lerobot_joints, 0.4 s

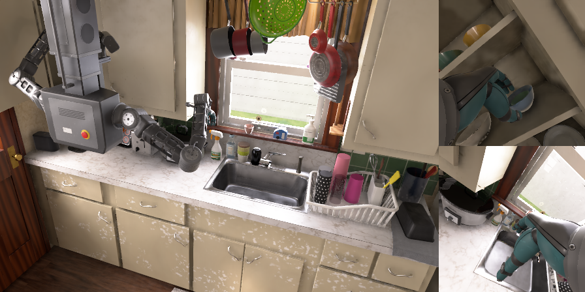R joints -19 62 42 127 67 -86 17, 418 -456 415, 0 0 -100, 100 0 0, 96, tips 15 -12 123, 21 106 124, 4 106 125, -13 107 122. L joints 107 74 -56 97 72 -69 23, 558 448 799, 62 1 -78, -78 -2 -62, 52, tips 15 -13 124, 21 -80 125, 4 -81 125, -13 -81 121. Torso joints 606. Base. Camera -1169 -1100 1176, 84 30 -46, 35 -94 4
{"right_j1.pos": -19.3, "right_j2.pos": 61.7, "right_j3.pos": 41.8, "right_j4.pos": 127.5, "right_j5.pos": 67.2, "right_j6.pos": -85.8, "right_j7.pos": 16.5, "right_grip.pos": 100, "right_thumb_x.pos": 15.0, "right_thumb_y.pos": -12.0, "right_thumb_z.pos": 123.1, "right_index_x.pos": 21.1, "right_index_y.pos": 105.7, "right_index_z.pos": 124.2, "right_middle_x.pos": 4.0, "right_middle_y.pos": 106.3, "right_middle_z.pos": 125.3, "right_ring_x.pos": -12.5, "right_ring_y.pos": 106.7, "right_ring_z.pos": 121.6, "left_j1.pos": 106.8, "left_j2.pos": 74.0, "left_j3.pos": -56.5, "left_j4.pos": 97.0, "left_j5.pos": 71.6, "left_j6.pos": -68.9, "left_j7.pos": 22.6, "left_grip.pos": 54, "left_thumb_x.pos": 14.8, "left_thumb_y.pos": -13.5, "left_thumb_z.pos": 124.1, "left_index_x.pos": 21.5, "left_index_y.pos": -80.0, "left_index_z.pos": 125.1, "left_middle_x.pos": 3.9, "left_middle_y.pos": -80.8, "left_middle_z.pos": 124.8, "left_ring_x.pos": -12.8, "left_ring_y.pos": -80.7, "left_ring_z.pos": 121.4, "t1.pos": 606.3, "forward.pos": 0.0, "left.pos": 0.0, "turn_left.pos": 0.0}

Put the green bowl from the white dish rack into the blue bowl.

{"right_j1.pos": -19.3, "right_j2.pos": 61.7, "right_j3.pos": 41.8, "right_j4.pos": 127.5, "right_j5.pos": 67.1, "right_j6.pos": -85.8, "right_j7.pos": 16.5, "right_grip.pos": 100, "right_thumb_x.pos": 14.9, "right_thumb_y.pos": -12.0, "right_thumb_z.pos": 123.1, "right_index_x.pos": 21.1, "right_index_y.pos": 105.6, "right_index_z.pos": 124.3, "right_middle_x.pos": 3.9, "right_middle_y.pos": 106.3, "right_middle_z.pos": 125.3, "right_ring_x.pos": -12.6, "right_ring_y.pos": 106.7, "right_ring_z.pos": 121.6, "left_j1.pos": 107.2, "left_j2.pos": 79.0, "left_j3.pos": -53.6, "left_j4.pos": 105.2, "left_j5.pos": 76.1, "left_j6.pos": -72.7, "left_j7.pos": 25.2, "left_grip.pos": 54, "left_thumb_x.pos": 14.9, "left_thumb_y.pos": -13.8, "left_thumb_z.pos": 123.9, "left_index_x.pos": 21.4, "left_index_y.pos": -79.9, "left_index_z.pos": 125.0, "left_middle_x.pos": 4.0, "left_middle_y.pos": -80.0, "left_middle_z.pos": 124.8, "left_ring_x.pos": -12.7, "left_ring_y.pos": -80.8, "left_ring_z.pos": 121.4, "t1.pos": 606.3, "forward.pos": 0.0, "left.pos": 0.0, "turn_left.pos": 0.0}
